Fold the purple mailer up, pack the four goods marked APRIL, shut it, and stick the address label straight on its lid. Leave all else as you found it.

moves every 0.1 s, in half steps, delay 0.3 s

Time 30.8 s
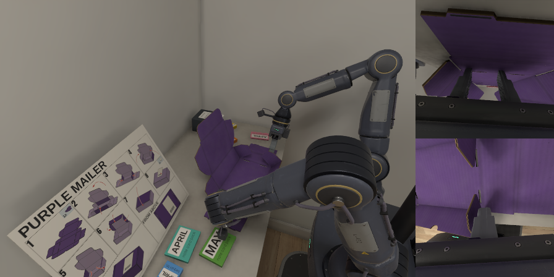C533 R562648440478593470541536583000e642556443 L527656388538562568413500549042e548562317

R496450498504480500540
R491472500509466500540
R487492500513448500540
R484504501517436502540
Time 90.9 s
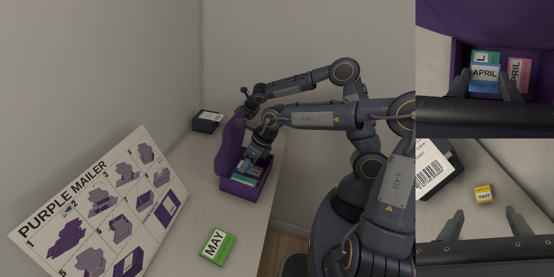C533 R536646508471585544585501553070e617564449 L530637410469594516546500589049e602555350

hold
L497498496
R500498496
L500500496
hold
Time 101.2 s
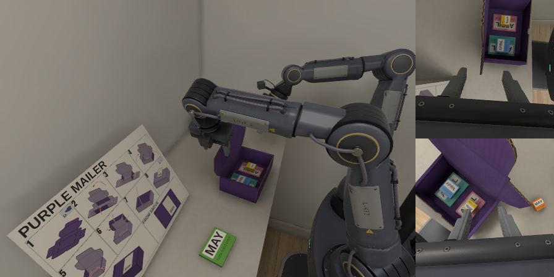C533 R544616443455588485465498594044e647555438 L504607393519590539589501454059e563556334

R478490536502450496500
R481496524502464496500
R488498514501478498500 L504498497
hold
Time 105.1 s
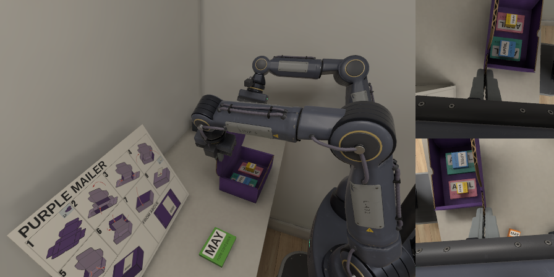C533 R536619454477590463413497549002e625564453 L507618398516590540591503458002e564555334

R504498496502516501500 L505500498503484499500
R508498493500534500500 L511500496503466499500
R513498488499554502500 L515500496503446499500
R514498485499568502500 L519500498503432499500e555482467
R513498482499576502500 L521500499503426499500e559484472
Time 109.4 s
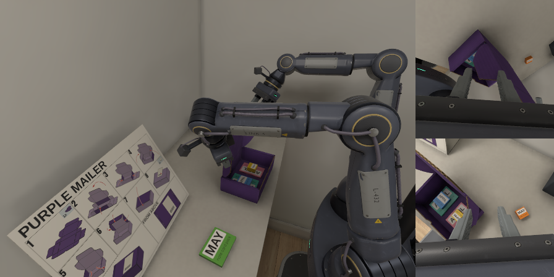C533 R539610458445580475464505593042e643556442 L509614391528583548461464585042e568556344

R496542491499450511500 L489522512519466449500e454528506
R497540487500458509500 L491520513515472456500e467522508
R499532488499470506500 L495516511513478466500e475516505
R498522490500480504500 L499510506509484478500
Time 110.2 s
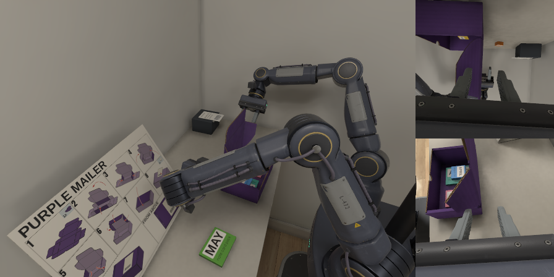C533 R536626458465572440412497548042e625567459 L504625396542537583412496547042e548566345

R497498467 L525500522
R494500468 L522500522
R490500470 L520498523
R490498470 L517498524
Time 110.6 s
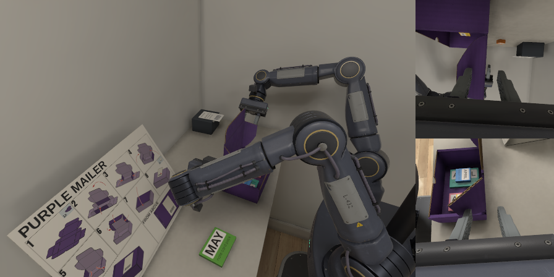C533 R536626452466572440411497546042e626566457 L509625399542536583411497546042e552564345

R488498474 L514498525
R488498476 L511500523e508502515
R490500484 L507500513e504504513
hold
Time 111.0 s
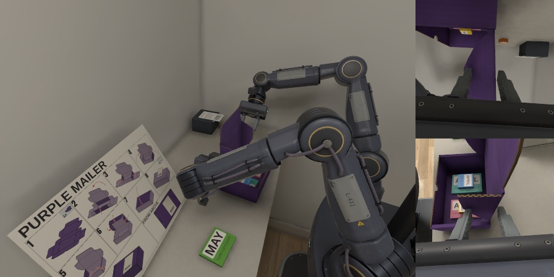C533 R534626446466572440411497546042e626565456 L513625405542536583411497546042e554563346

R501498498
hold
R501498498500500500460 L500498500500500500460
R500498500500500500460 L499498502500500500460
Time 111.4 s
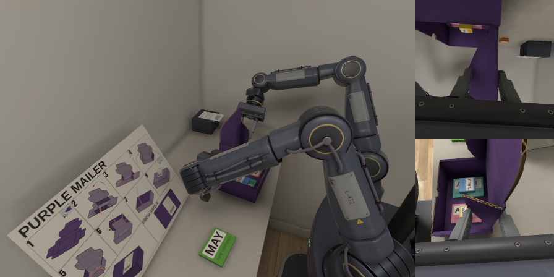C533 R532626443466572440411497546042e625565455 L514625408542536583411497546042e556563348

R497498501500500500460 L497498501500500500460
R496498500 L497498501500498500462
R496498500 L497498501
R497498501500502500468 L499498502
R498500499 L497498501
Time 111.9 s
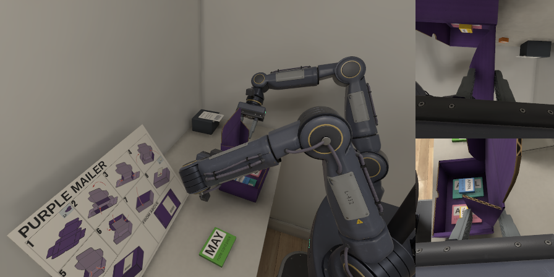C533 R532626443467572439411497545042e624565455 L514625408543536583412497547024e555563348

R499500497 L497498501
R498500499 L497498501
hold
hold
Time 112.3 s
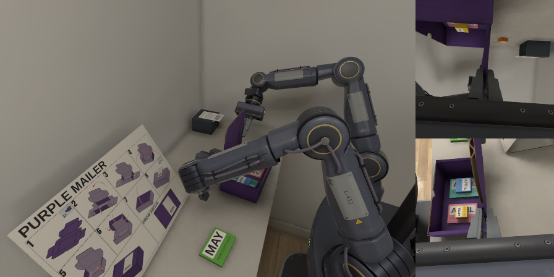C533 R531626444467572440411497546005e623566456 L513625409543536583412497547005e555564349

hold
R499500497501502503533
hold
hold
R501498498500500500500
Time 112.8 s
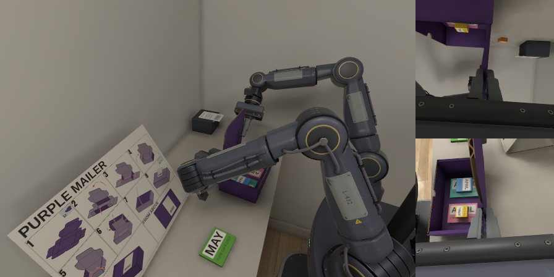C533 R531626444467572439411497546005e623566456 L513625409543536583412497547005e554564349

R501498498500500500500
R501498498
R506492505504502497500
R513480522512502495500
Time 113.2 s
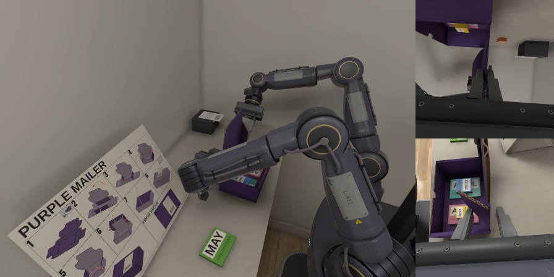C533 R530626444467572439411497546038e623566456 L512625409542536583411497546005e555564349

R522468536521500490500 L503498499500504500500
R527462545524500488500 L501498498500508500500
R525454539523502489500 L504500496504510506500
R520448523521502490500 L513502491512506522500
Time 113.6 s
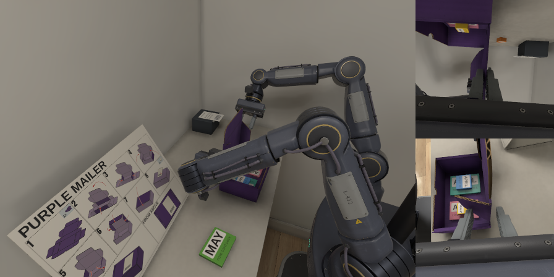C533 R532624447468577444411497546038e624565455 L512625409542536583411497546005e555564349

R513436500518500491500 L524504488518502536500
R508422479517500493500 L528506485522500545500e532474476
R503424463516500495500 L529510483524502546500e530478477
R497440452515502496500 L528514485523502547500
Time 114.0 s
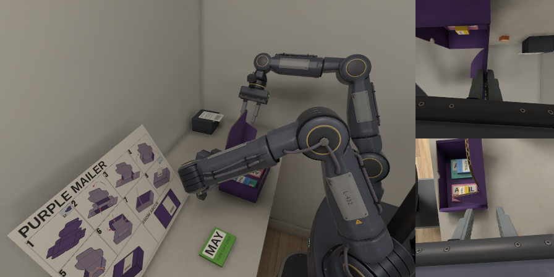C533 R537613454475587458411497546038e625562451 L514625408542536583414485550005e555564348

R489464436518502496500 L525514486521500542500
R483484413524502492500 L520514488516500535500
R479500395530502490500 L513510491511502523500
R478506388531502491500 L506504496505502512500
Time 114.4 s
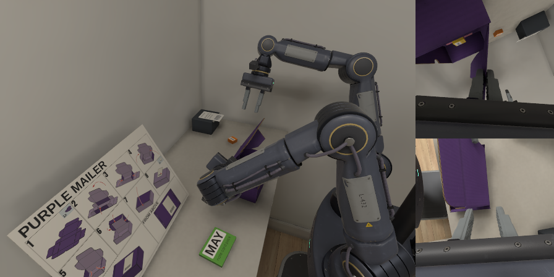C533 R537599446478592469412494547038e625559446 L520627405530533590426449544005e561558342

R478506388530502490500
R480504398527502491500 L501500498
R486508417521502495500
R494516441515500496500
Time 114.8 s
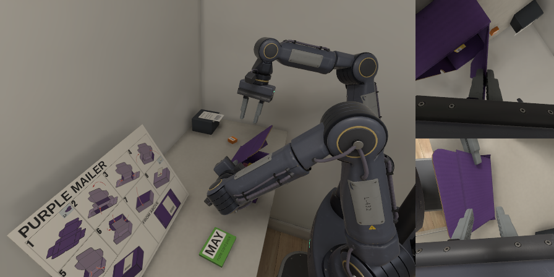C533 R532599423484598491412491546038e619557437 L522629404525530592434436539005e563557338

R505524464508500497500
R513534478503500499500
R522536488
R526532488
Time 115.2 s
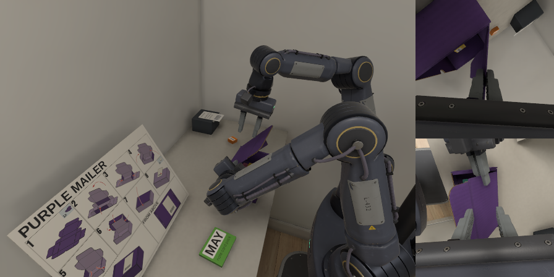C533 R529602407489599505412488545038e610557427 L522629404526530592434436539005e562557338

R526528488
R523530489
R518536491500500500500
R511538496503500504500
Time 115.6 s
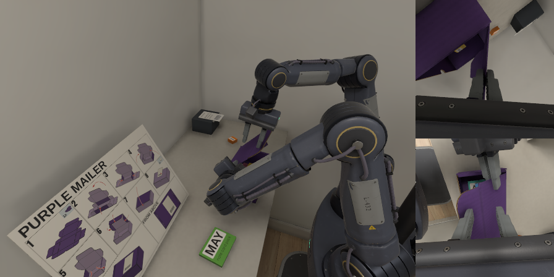C533 R533609404489599506412487546037e613556427 L522629404526530592435435540005e562557338

R503536499504500509500
R498528504508500515500
R496518504511500519500
R496516504512500522500 L504494500501500498500
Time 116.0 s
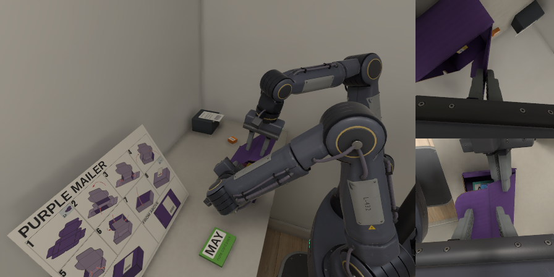C533 R536616402487599507412485545038e616555428 L522630404526531591435435540005e562557339

R494516504512500522500
R493516505512500522500
R493514505512500522500
R494514504510500521500
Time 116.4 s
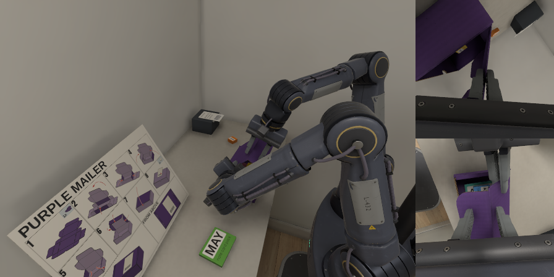C533 R535620403473595514415470544038e621554428 L522630404525531592435435540005e563557338

R499516502511500519500 L505498498504500502500
R508520497513500522500 L509504496508500511500
R513524496514500525500 L514508494512500520500
R516526495514500525500 L514510494512502524500e497502501
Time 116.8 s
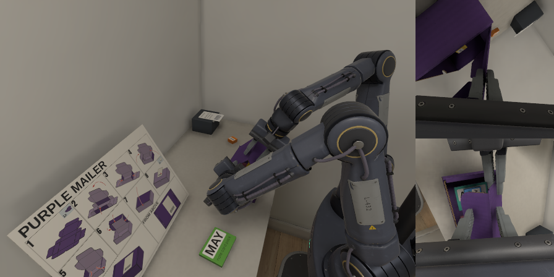C533 R534622403459589521421454541038e625553427 L522630404525531592435435540005e563557338

R512522495510500521500 L512508495511502519500e495502506
R505512498505500512500 L508506497506502510500
hold
hold
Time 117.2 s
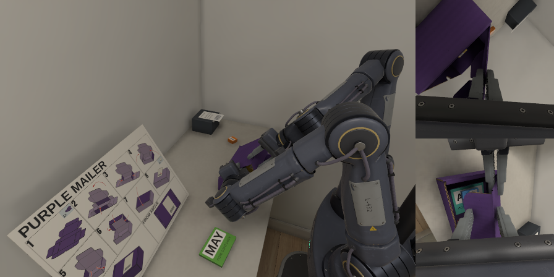C533 R537627402445578529430438535039e629552425 L524631403521527594446423534005e563557337

hold
R496500503
R494500504
R495502502503500504500 L505500498501502503500
R500506500504500509500 L506504496504502509500
R505512498506500514500 L509508496506500514500
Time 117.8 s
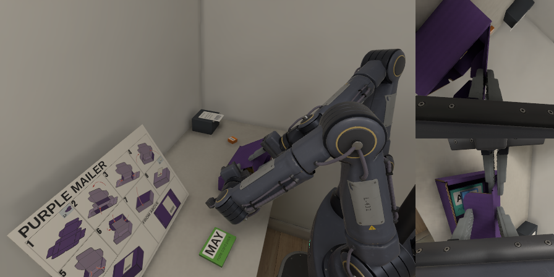C533 R537628402442576530432435535039e630551425 L524632403520526595448421533005e562557338

R508516497509500518500 L510510494509500518500
R508520497510500521500 L512514495511502519500
R505522498512502522500 L509514496510502521500
R504520500511502519500 L509514496509502518500
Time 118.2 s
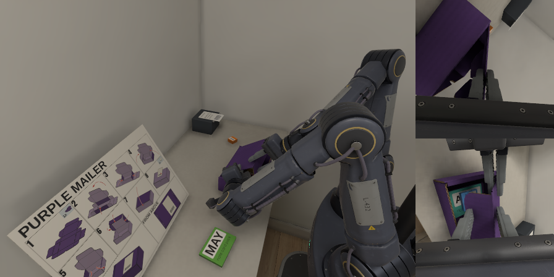C533 R537630402438572532436430533038e629551424 L525633402518524595452417530005e562557338

R504516500508500515500 L509512496506502514500
R503510499505500512500 L508510497505502512500
R501506498504500509500 L506506496503502508500
R500502500
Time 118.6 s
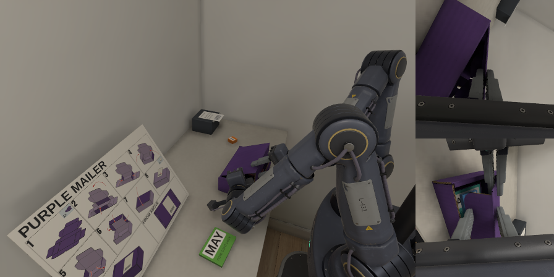C533 R538634401429560537447420527038e627551420 L526635402515519597465409523005e559558339

hold
hold
L504502500500500500512
hold
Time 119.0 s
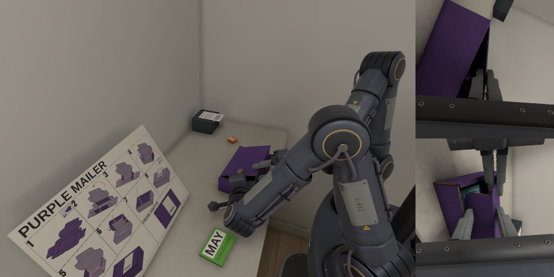C533 R539636400425554538452416524038e624551417 L526637401514517597471407521005e558559340

hold
hold
hold
hold
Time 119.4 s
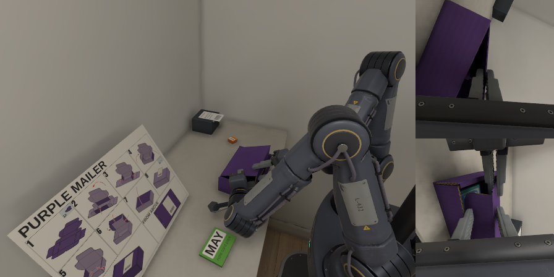C533 R539636400425554538452416524038e624551417 L526637401514517598471407520005e557559340

L496496489
L489490472
L480484459e498498481
L476482450e498498481
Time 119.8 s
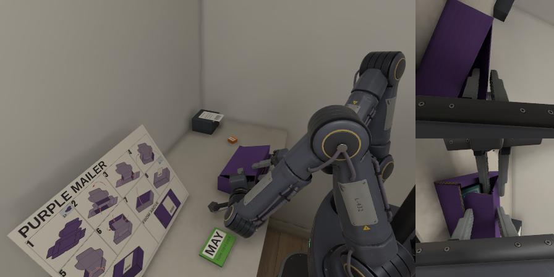C533 R539636401425554539452416524039e624551417 L527637401514517597471407521017e557559340

R500500500498500495500 L476476450
R499502502492500485500 L477464453
R499502502488500476500 L483462462
R502502501487500473500 L488466474
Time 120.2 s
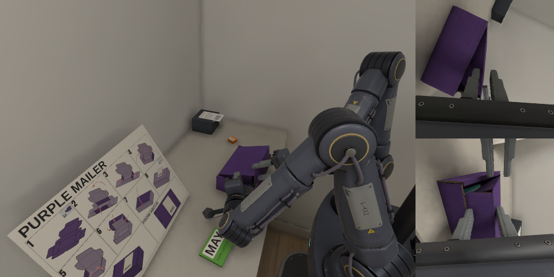C533 R539636401425554539452416524038e624551417 L522634392514517597471407521017e557559336

R502502501487500473500 L494478486
R502502501485500472500 L499490493
R502502501486500470500 L501496498
R503502499486500470500
